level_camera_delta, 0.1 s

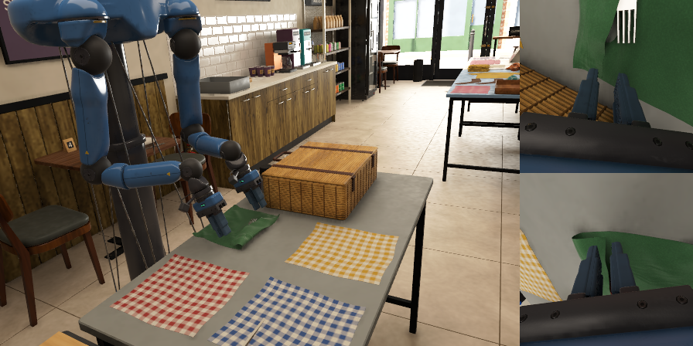R -162 606 1134, 39 89 -23, -77 45 45, 16. L -47 607 1321, 40 89 -23, -77 46 44, 23. Base. Camera 1451, -3 34 94, 100 7 0

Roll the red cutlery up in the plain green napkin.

R481489512505500509507 L480490513504500509503 B500500500
